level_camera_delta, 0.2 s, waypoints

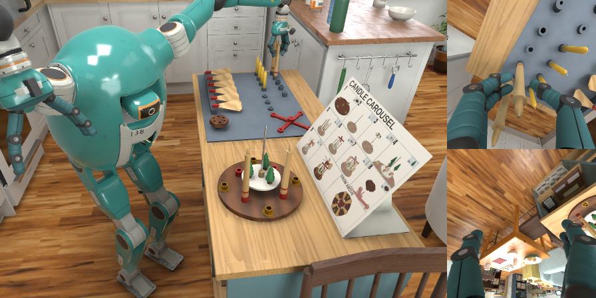R -320 389 529, 28 94 -20, 58 0 82, 126, tips 0 -75 146, 12 74 147, -12 74 147. L 255 585 1541, -1 100 -1, -80 -1 -60, 28, tips 0 23 145, 12 -22 147, -12 -22 147. Base. Camera 728, 0 60 80, 100 -1 0

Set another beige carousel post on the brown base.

R500499500500501500500 L500502500501500499491t500496500i500506500m500505500 B500500500
